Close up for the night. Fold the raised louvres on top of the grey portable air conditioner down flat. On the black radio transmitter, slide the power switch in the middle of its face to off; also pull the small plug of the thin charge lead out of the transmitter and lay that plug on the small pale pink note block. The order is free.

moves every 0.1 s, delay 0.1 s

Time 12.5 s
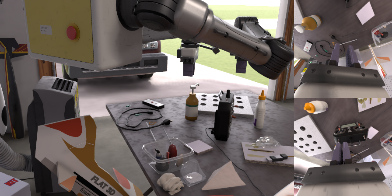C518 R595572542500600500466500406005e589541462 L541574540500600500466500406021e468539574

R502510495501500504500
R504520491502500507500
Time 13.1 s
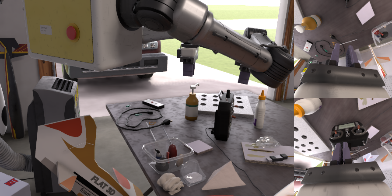C518 R597586536482598506465500406005e588548453 L541574540500600500466500406021e468539574

R505543490506500515500
R503540494505501515500
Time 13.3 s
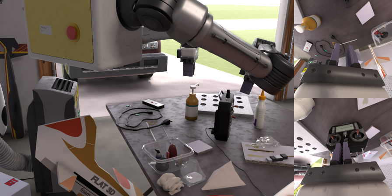C518 R599595533472595510465500406005e586552451 L542574540500600500466500406021e468539574

R502536496505501513500
R501526498504500509500
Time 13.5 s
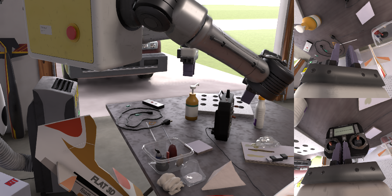C518 R599602533463592513465500406005e585554451 L541574540500600500466500406021e468539574

R501516499502500506500
R500507500501500503500
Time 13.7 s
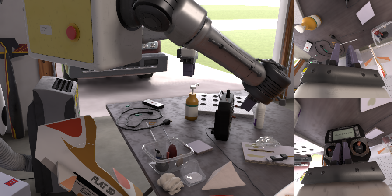C518 R600608532457589516465500406005e583556452 L541574540500600500466500406021e468539574

R500502501
hold
